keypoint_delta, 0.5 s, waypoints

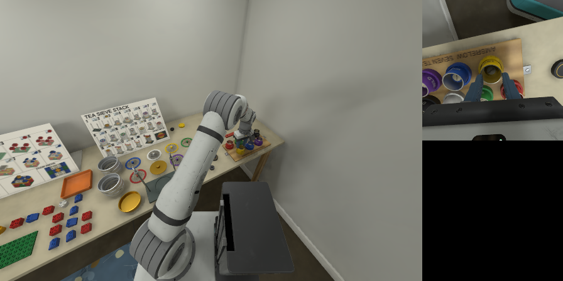R 191 669 609, -1 100 0, -92 -1 -38, 36. Base. Head -90 46. Camera 738, 0 72 70, 100 0 0

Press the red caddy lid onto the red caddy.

R369497638531500473472501527 B500500500 E501500
